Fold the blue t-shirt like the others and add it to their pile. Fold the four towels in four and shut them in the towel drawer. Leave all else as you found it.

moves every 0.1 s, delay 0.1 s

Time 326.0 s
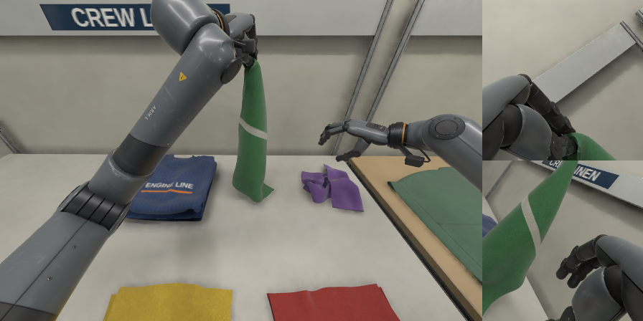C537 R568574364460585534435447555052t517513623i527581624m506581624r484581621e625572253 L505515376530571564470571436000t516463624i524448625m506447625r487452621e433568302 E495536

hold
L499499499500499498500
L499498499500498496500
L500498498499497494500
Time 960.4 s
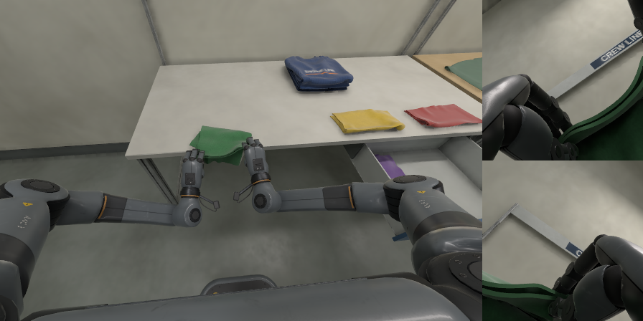C553 R505625363481538591493408537001t517535624i524551625m506554625r487548621e592589292 L463632357501531595500595469005t517468623i524445625m506447625r487448621e401581283 E495552

Lt500495500i499506499m500506499r500505500
Lt500494500i499507499m500505499
Lt500496499i500504499m500502499
Lt502480494i499512496m500507497
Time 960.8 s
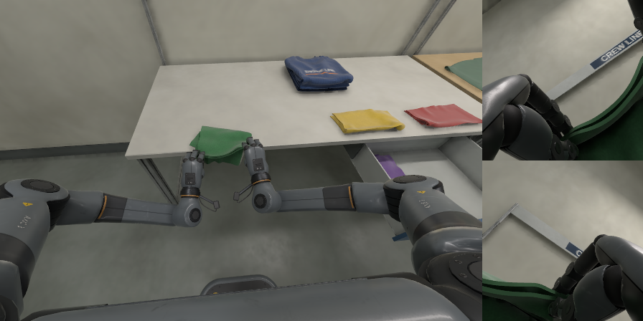C553 R505625363481538591493408537001t517535624i524551625m506554625r487548621e592589292 L464632357501531595500595469003t517468625i524447626m506449626r487452621e401581283 E495552

Lt504465485i498520491m500512494
Lt506455476i498527486m500515491
Lm500515491
hold
Lt507457476
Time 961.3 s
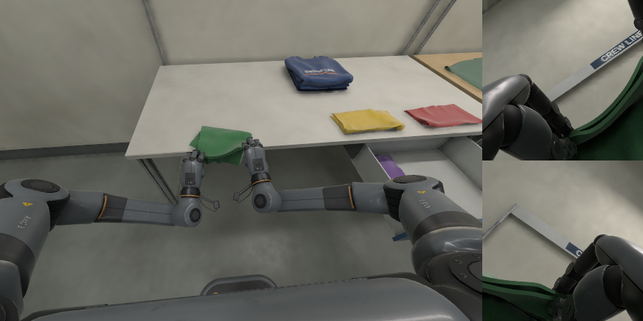C553 R505625363481538591493408537001t517535624i524551625m506554625r487548621e592589292 L464632357501531595500595469000t516465624i524449625m506450626r487452621e401581283 E495552

R500499500 Li498526486m500516491
R500498501 L500497500499500500500
R500497502499500500500 L500494501498500500500
R500495503498500499500 L500491502497500500500
R499493504497500499500 L500489503496500500500
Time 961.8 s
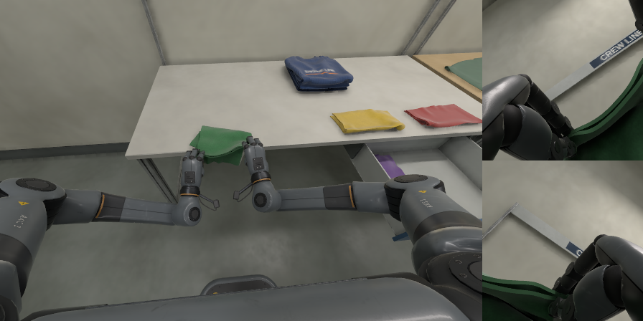C553 R505624364482540590492408539001t517535624i524551625m506554625r487548621e593588293 L463630357501533594500594467000t516465624i524449625m506450626r487452621e399578283 E495552

R499492504496500499500 L500487504496500500500
R500492504495500499500 L500486504496500501500
R500492505496500499500 L500486504495500500500e494485501
R500492505496500499500 L500486505495500500500e494485501
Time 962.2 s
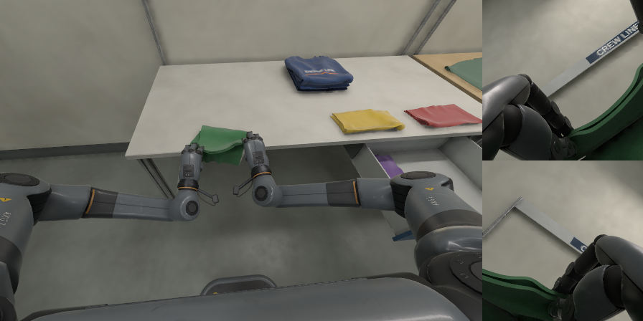C553 R505621366482545587491411544001t517535624i524551625m506554625r487548621e594586293 L464624359501540592499592460000t516465624i524449625m506450626r487452621e396573283 E495552

R500492505495500499500 L499486506493500500500e493484500
R499491505494500499500 L499486506492500500500
R499491505494500499500 L499486507492500500500
R499491504494500499500 L500487507492500500500
